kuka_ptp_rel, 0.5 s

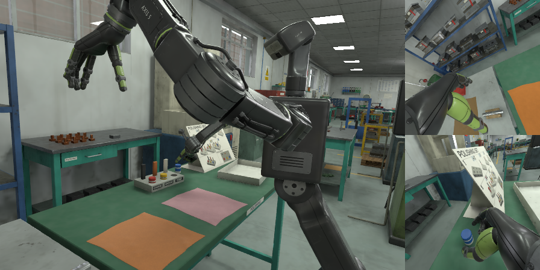R joints 92 46 -128 85 -141 75 5, 592 -447 86, 69 -17 -71, -26 -97 -2, 36, tips 15 12 124, 15 82 125, 6 44 74, -10 41 66, -22 40 59. L joints 123 66 -79 91 88 -98 25, 463 383 478, 0 0 -100, -100 0 0, 96, tips 15 12 123, 21 -106 124, 4 -106 125, -13 -107 122, -28 -104 102. Torso joints 458. Base. Camera 46 900 472, 30 -94 -16, -95 -31 5

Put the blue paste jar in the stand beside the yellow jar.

R: PTP_REL {A1 -1.34, A2 -0.31, A3 -0.15, A4 -2.53, A5 -0.32, A6 -1.77, A7 -0.23}
R: GRIP(36.6)
L: PTP_REL {A1 0.03, A2 -0.01, A3 0.01, A4 0.06, A5 0.01, A6 -0.03, A7 0.06}
